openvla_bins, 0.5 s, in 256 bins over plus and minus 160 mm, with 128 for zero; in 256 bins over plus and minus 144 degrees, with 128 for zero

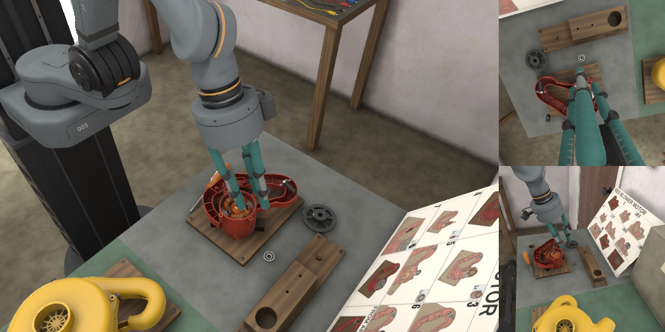R 7 55 661, 23 78 58, -19 62 -76, 35. Camera 670, 2 -68 -73

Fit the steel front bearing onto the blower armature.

153 186 147 128 138 141 69
